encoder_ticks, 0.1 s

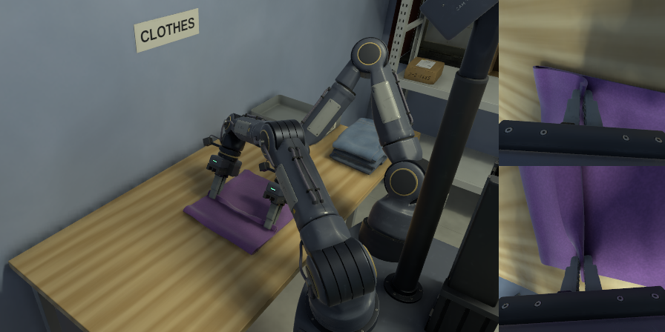R joints 4 38 22 124 -13 17 27, 361 -15 24, 1 50 -87, -4 -87 -50, 7. L joints -39 81 -20 42 -22 86 35, 574 -24 25, 2 50 -87, -4 -87 -50, 5. Torso joints 459. Base. Camera -135 801 842, 48 -68 -55, -80 -59 3
2097,2479,2297,3459,1904,2246,2356,7,1607,2973,1823,2520,1793,3022,2452,5,459,0,0,2048

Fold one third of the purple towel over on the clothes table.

2093,2479,2295,3461,1903,2240,2358,17,1608,2976,1821,2515,1791,3028,2449,17,459,0,0,2048
